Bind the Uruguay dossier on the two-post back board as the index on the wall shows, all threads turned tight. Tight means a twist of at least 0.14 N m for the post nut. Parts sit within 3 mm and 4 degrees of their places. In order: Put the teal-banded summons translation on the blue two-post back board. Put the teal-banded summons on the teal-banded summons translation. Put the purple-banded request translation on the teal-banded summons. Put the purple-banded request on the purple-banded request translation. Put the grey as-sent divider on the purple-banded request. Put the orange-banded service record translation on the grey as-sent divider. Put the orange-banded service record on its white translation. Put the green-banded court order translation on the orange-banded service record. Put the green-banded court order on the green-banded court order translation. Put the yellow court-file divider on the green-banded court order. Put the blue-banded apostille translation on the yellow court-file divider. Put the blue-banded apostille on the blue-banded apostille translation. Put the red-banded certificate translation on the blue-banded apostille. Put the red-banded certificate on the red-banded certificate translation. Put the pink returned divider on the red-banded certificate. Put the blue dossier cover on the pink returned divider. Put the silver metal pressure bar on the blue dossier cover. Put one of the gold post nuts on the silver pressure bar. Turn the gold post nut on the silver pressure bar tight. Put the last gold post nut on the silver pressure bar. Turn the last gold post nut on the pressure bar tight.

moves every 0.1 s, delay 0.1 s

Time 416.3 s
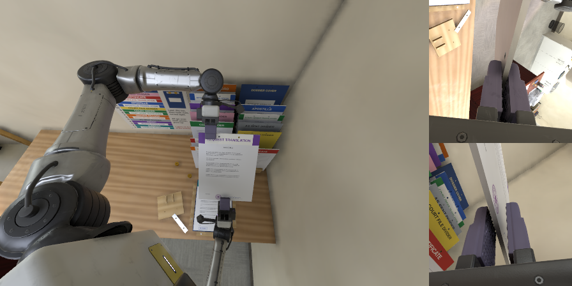C562 R511653270504429571496429430011e492656163 L497611313496571429496429429004e417575342 E542562

hold
hold
L500500501500500500518
hold
hold
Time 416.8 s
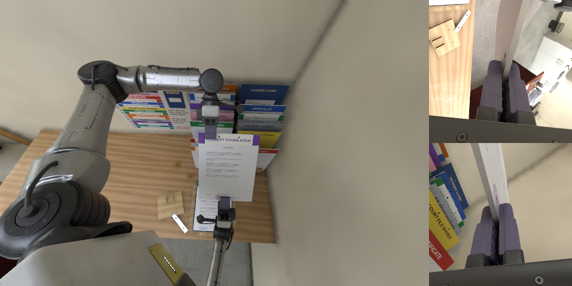C562 R511653270504429571496429430004e492656163 L497611313496571429496429429004e417575342 E542562

hold
hold
hold
R500500499 L500498501
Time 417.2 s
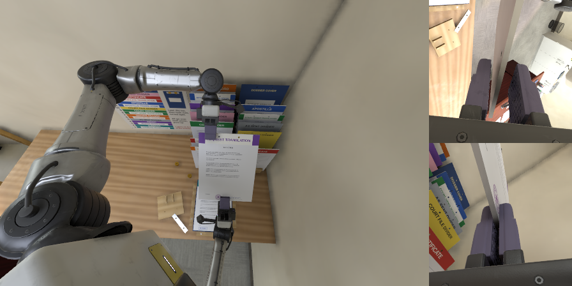C562 R511653270504430571496429430004e492656163 L497611313496571429496429430022e417575342 E542562

R500502497 L501495504
R499509493499500500500 L502493512502500500500
R497518488496500500500 L504492520504500500500
R494528482491500500500e502496481 L507495528508500500503
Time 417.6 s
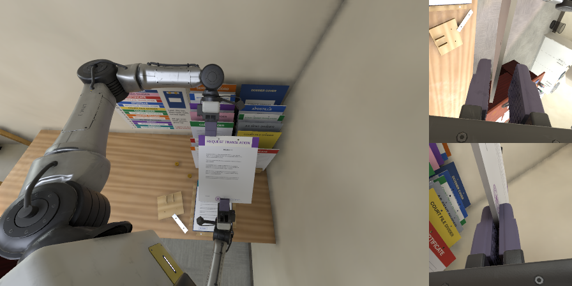C562 R510656268504431572496428431004e492656162 L497608317496572431496431428022e417575342 E542562

R491538477486500501500 L510500536512500499500
R490545474484499501500 L513505541515500499500
R489547473483499501500 L514507543517500499500
R489547473482500500500 L515508544519500499500
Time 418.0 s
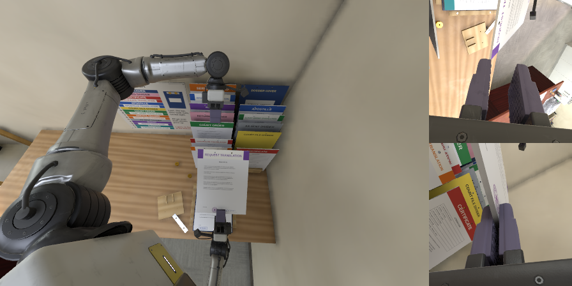C562 R506674258504448585498414448004e492654152 L502609333497583445496445417025e422573343 E542562

R489548473482500500500 L514509544519500499500e516493502
R489548472483500501500 L514508544518500499500e517491502
R489548472483500501500 L515507545518500499500
R489547473483500501500 L514509543518500500500
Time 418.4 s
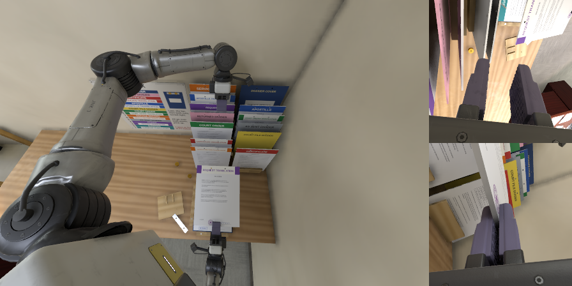C562 R502695246505474596499404474004e490651143 L508613352499595468495468405025e429570344 E542562

R489544474483500501500 L513510540517500499500
R492537478486500500500 L511514532514500499500
R494526484491500500500 L507518521510500500500
R496515491495500501500 L504519511
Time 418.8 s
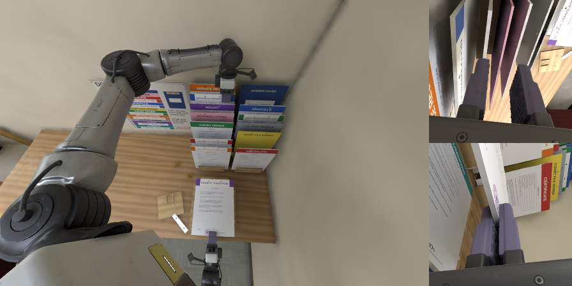C562 R498711236505495600500400495004e489649140 L513617366499599488495488401025e436570344 E542562

R498506497 L502516504502500499500
L500510501
hold
L500501499
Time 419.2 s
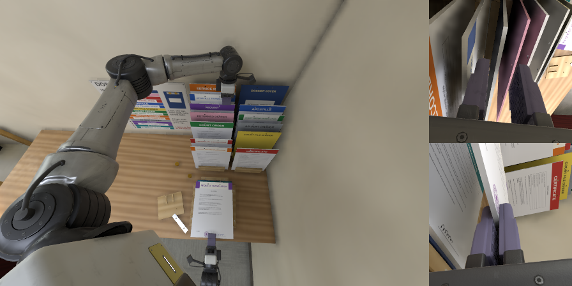C562 R497715234505501600500400501004e489649140 L514623369500600492495492400025e437572344 E542562

hold
L500500500
R501499501 L500501500
R501500504 L500504500
R501500508 L500509499
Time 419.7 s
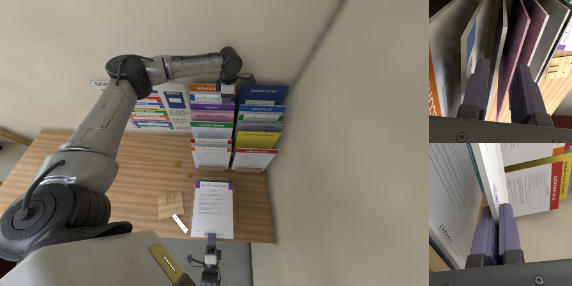C562 R497715234505501600500400501004e489649140 L514624369500600493495493400025e437573344 E542562

R501501512 L500514499
R501502512 L500516499e501503500
R501503510 L500516499
R500504506 L500511499500500500475
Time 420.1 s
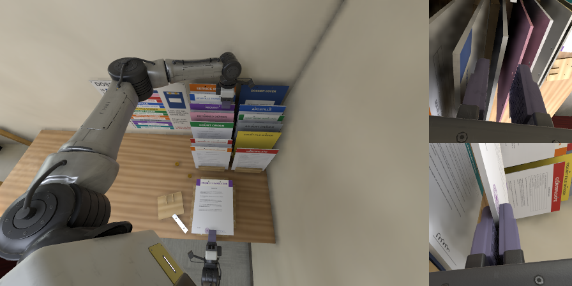C562 R497716238505500600500400500004e489651143 L514629368500600492495492400025e437574344 E542562

R500506503 L500508499
R500509501
R500510500
R500508500 L500500501
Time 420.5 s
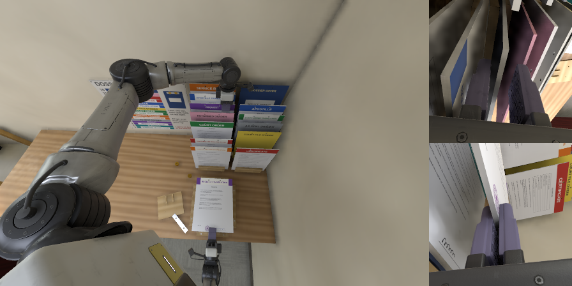C562 R497718240505500600501400500004e490652146 L514632368500600492495492400018e438575344 E542562

R500506500
hold
R500501500
hold
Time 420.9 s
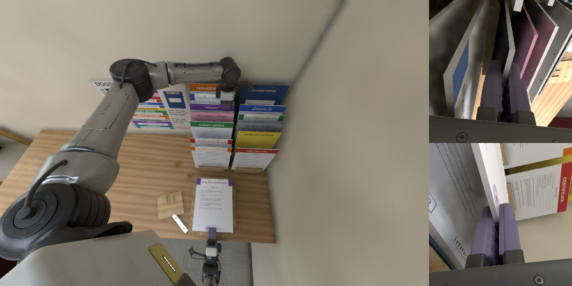C562 R497721240505500600500400500004e491653149 L514632368500600492495492400004e438575344 E542562

hold
hold
R500501500500500500500 L500492500501500500500
R500503500498500500500 L500482499
R500505501496500500500 L500466500501500500500
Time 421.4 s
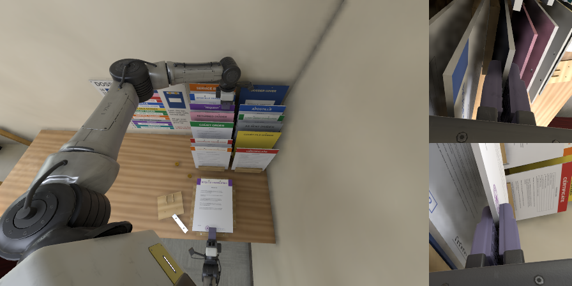C562 R497722240505501600500400501004e491653149 L514632368500600493495493400004e437575344 E542562

R501507501495500500500 L500454500501500500500
R501507501496500500500 L500446499502500500500
R500506501497500500516 L501445498502500500500e501473500
R500504501498500500500 L501445499502500500500
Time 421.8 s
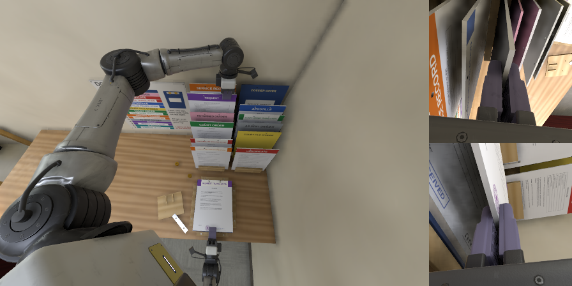C562 R498725240505508600501400508004e491653149 L514613368500600495495495400004e436568344 E542562

R500501501499500500500 L500444499502500500500
R500500500 L500445495503500500500
R500501499499500500500 L500446491505500500500
R500503498495500500500 L499448486507500500500e499473496
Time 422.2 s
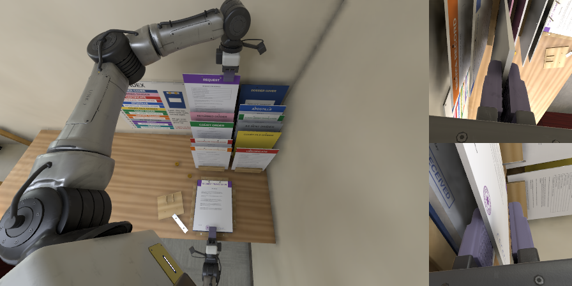C562 R497726240505511599501401511020e491653149 L514589367500600499495499400004e436557344 E542562

R500505497492500500500 L499451482508500500500e498472495
R499506494490500501500 L501461478505500500500e500476495
R500506491490500501500 L503473476e501479495
R500504486493500500500 L506496473494500501500e503489497
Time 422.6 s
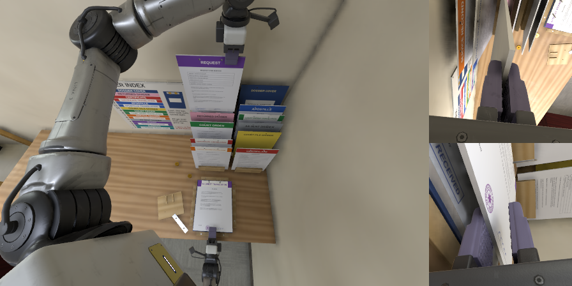C562 R497728239505521598501402521020e490652146 L513569359501600508495508400004e436546342 E542562

R499500484 L509517470487500501500
R500493488503500500500 L511530468483501501500
R503483497507500500500 L511534467482501501500
R506472508512500499500 L511536468481500501500
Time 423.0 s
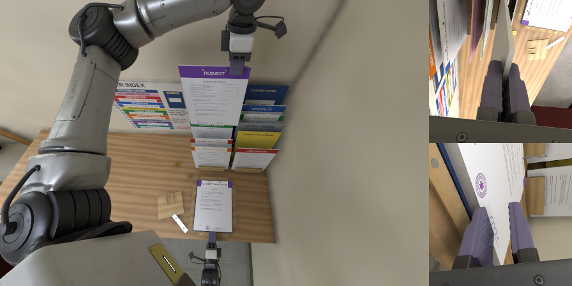C562 R497727233505525597501403525020e489650141 L517573346500600492495492400004e438547342 E542562

R507464516516500499500 L511537468481500501500
R507460520518500500500 L512536468481500501500
R508458521519500500500 L512535467481500502500e511524502
R508457521519500499500 L512535468481500502500e510524501
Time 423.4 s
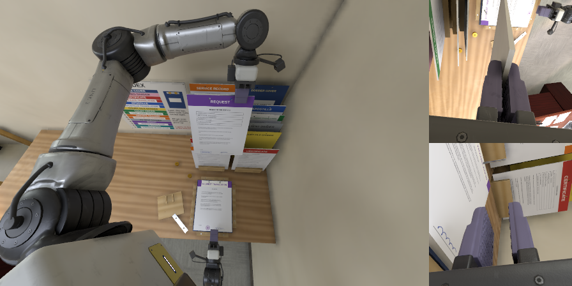C562 R500715238505508600500400508020e490650140 L521587334499595468495468405004e442558344 E542562

R508458521519500499500 L511535468481500501500e511532501
R509458521519500499500 L511534470481500501500
R509458520519500499500 L510531472482501501500
R508458520519500499500 L508523479487500501500
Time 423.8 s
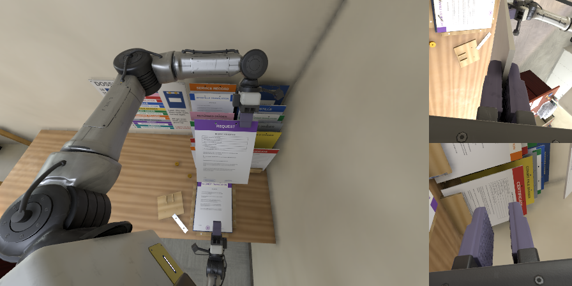C562 R504694248505477597499403477020e491651143 L527603318497580440496440420004e446570344 E542562

R508458519519500499500 L505514487492500501500
R508458519518500499500 L502506494496500500500
R508459519518500499500 L501502498498500500500
R507461518518500499500
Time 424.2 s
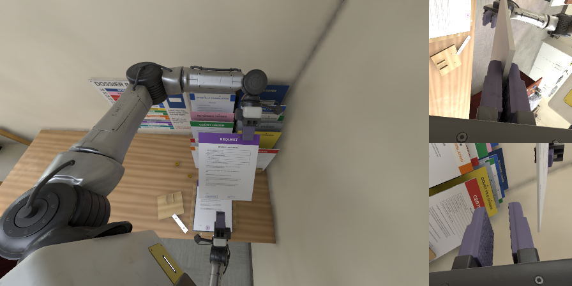C562 R507676256504451587498413451020e492654149 L529611311497571430496430429004e449577343 E542562

R507464517517500500500
R506472512512500500500
R503483507508500500500
R501492503
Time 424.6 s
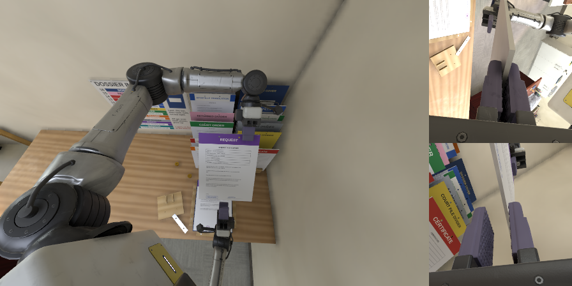C562 R510661263503432573497427432020e493656158 L529611312497571430496430429004e449577343 E542562

hold
L500500500499500501500
hold
R500500501
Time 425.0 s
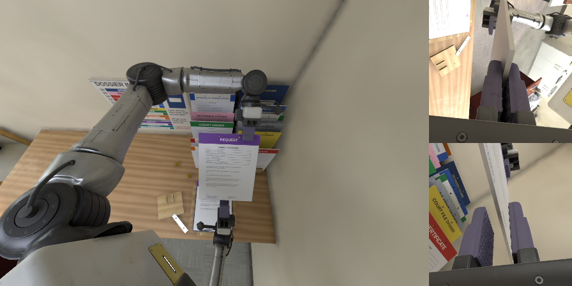C562 R510659264504429571497429429020e494656159 L529611311497571429497429429004e449577343 E542562

R501498503
R501494506
R501489510
R500487513
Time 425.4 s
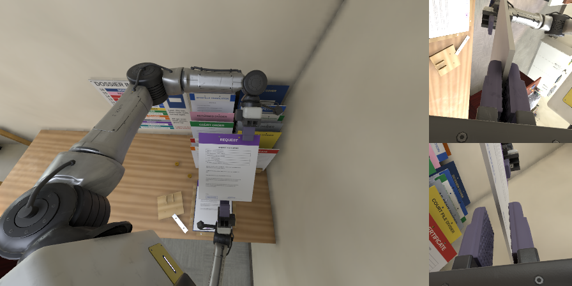C562 R511658265503429571497429430020e494656160 L529611311497571429497429429004e449578343 E542562

R500489512
R500492508
R500496504
hold
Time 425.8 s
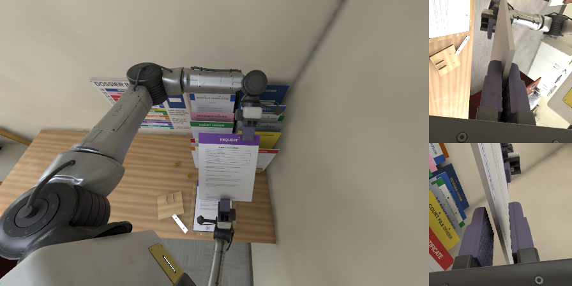C562 R511653270503429571497429429020e493656162 L529611311497571429497429429004e449578343 E542562

hold
R500500500500500499480
hold
hold
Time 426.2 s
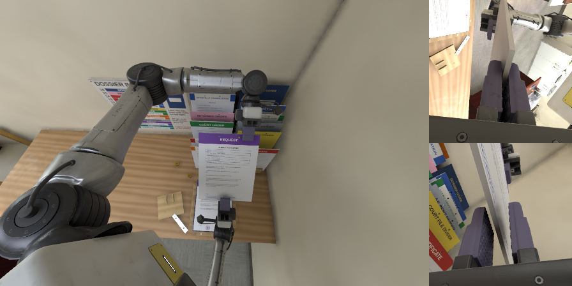C562 R511653270503429571497429430020e493656163 L529611311497571429497429429004e449578343 E542562

hold
hold
hold
hold
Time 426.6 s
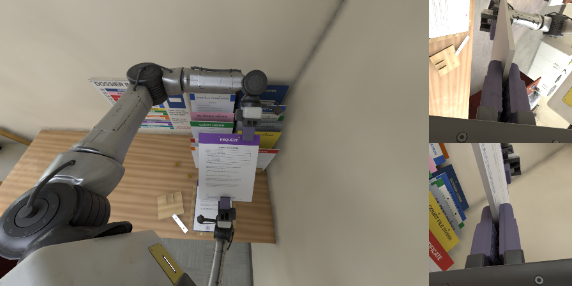C562 R511653270503429571496429430004e493657163 L529611311497570429497429430004e449578343 E542562

hold
L500500500500500500518
hold
hold
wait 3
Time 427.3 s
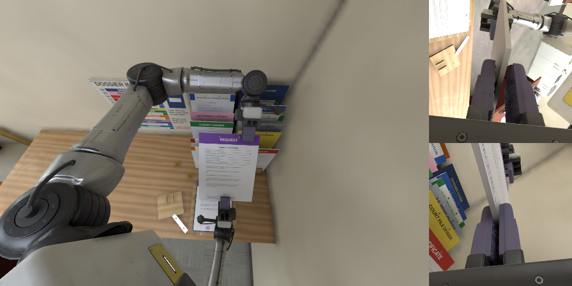C562 R511653270503430571496429430004e493657162 L529611311497570429497429430019e449578343 E542562

L500499501
R500501498 L500497504
R500504495 L500494507501500500500
R498513490497500501500 L501494513503500500500
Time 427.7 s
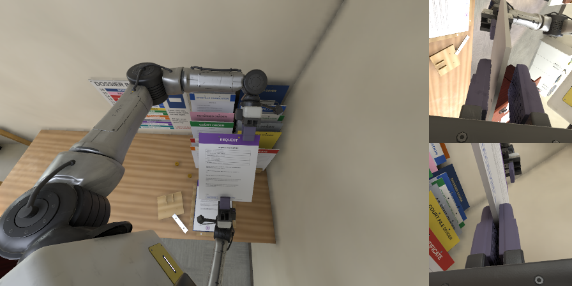C562 R511653270503430571496429430004e493656162 L529610312497570429497429430022e449577343 E542562

R495523485493500501500 L503497520506500500503
R492534480489500501500 L506505525510500499500
R491542476485500500500 L508513529513500499500
R490546473483500500500 L509518531516500499500e510492499
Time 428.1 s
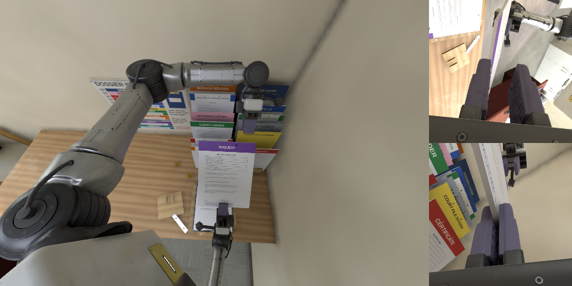C562 R509663264504438578497422438004e492655156 L531609320497577436496436424025e451575343 E542562

R489548472482500501500 L510520531518500499500
R488548473483500501500 L510521532518500499500
R488549473483500501500 L509521532518500500500
R489548472482500501500 L510520532518500499500
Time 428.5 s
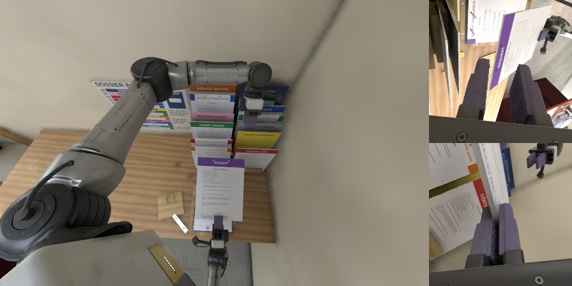C562 R504684252504461592498408461004e490652146 L535619334498590456496456410025e455573342 E542562

R489547472482500500500 L510520532518500499500
R489546473483500500500 L509521530517500499500
R491543475485500501500 L508522527515500499500
R493532481489500501500 L506524519511500499500e509505498
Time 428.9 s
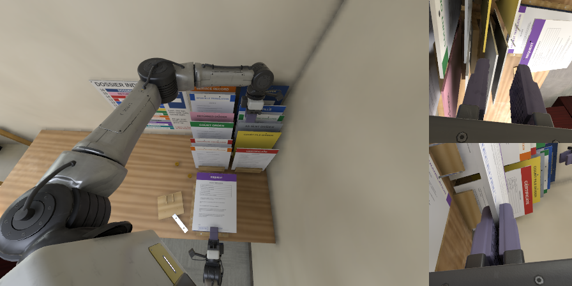C562 R499705240505487599499401487004e489650141 L539627347499598480495480402025e459574341 E542562

R495520488492500500500 L504524510507500500500e506505498
R497509495 L501519504
R499502498 L500513500
hold
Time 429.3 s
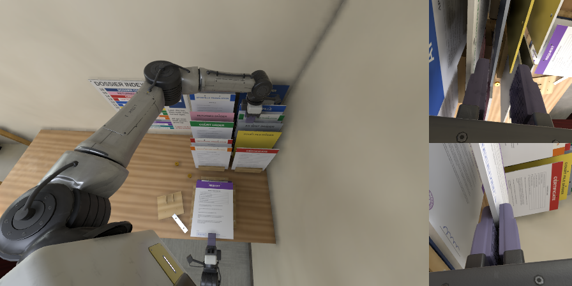C562 R497714234505501600500400501004e488649139 L540636353499600491495491401025e462575340 E542562

hold
L500501500
hold
hold
